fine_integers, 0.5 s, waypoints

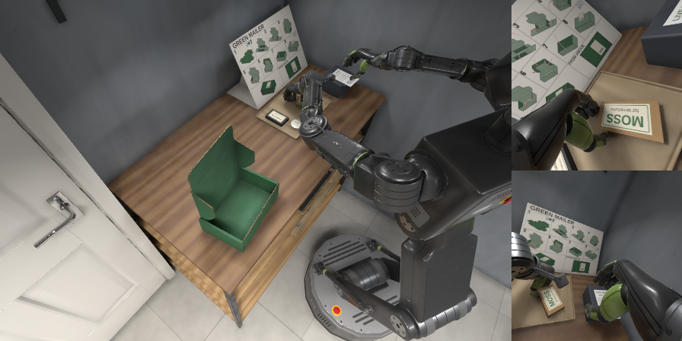R 617 -74 1066, 35 28 -89, 93 -1 37, 45, tips 15 17 124, 21 76 125, 4 77 125, -12 77 122, -27 79 109. L 705 93 884, 0 2 -100, -100 -4 0, 41, tips 15 -19 125, 21 -75 126, 4 -75 125, -12 -76 122, -28 -78 110. Base. Camera -158 641 1770, 53 -22 -82, -37 -93 0
61737,-7433,106603,20690,21684,7114,4517,1524,1667,12431,2060,7644,12530,412,7725,12504,-1229,7722,12187,-2739,7923,10909,70473,9300,88402,-22509,21709,147,4128,1483,-1877,12459,2115,-7535,12562,397,-7475,12527,-1222,-7567,12170,-2776,-7830,10988,0,0,0

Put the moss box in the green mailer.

61770,-7381,106591,20691,21688,7076,4527,1530,1663,12384,2061,7701,12551,409,7669,12525,-1231,7705,12184,-2737,7927,10907,70482,9258,91012,-22512,21705,146,8037,1488,83,12448,2110,-9442,12546,397,-9475,12527,-1217,-9407,12155,-2757,-9483,10741,26,-38,-8
